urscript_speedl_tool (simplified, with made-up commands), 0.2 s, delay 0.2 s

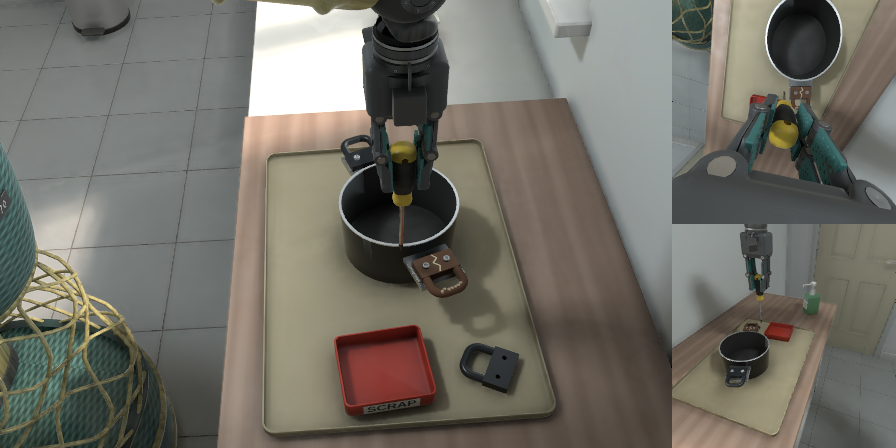R 47 570 618, 0 100 -1, 100 0 6, 27. Camera 836, -4 73 68, 100 5 0

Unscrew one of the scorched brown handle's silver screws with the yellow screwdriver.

speedl(in_tool([0.024, 0.058, -0.001, 0.04, 0.02, 1.50]), a=5)
rq_move(215)
